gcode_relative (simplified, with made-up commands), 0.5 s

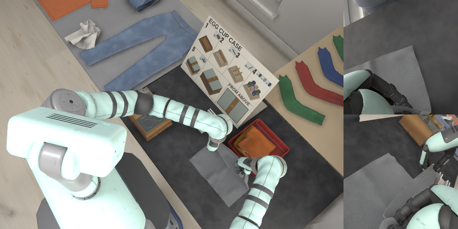R 481 -144 90, -1 -21 -98, -10 97 -20, 0, tips 16 36 103, 17 49 105, 3 47 104. L 473 27 91, 52 30 -80, 64 48 60, 0, tips 13 -37 103, 18 -45 104, 3 -46 105. Base. Camera 87 -229 1228, 24 36 -90, 82 -57 0

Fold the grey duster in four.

T1 G91 G1 X-30.4 Y-3.8 Z-2.9 A0.3 B-1.8 C-2.7 S0.0
T2 G91 G1 X-31.6 Y-4.5 Z-2.6 A0.5 B-1.3 C-0.6 S0.0
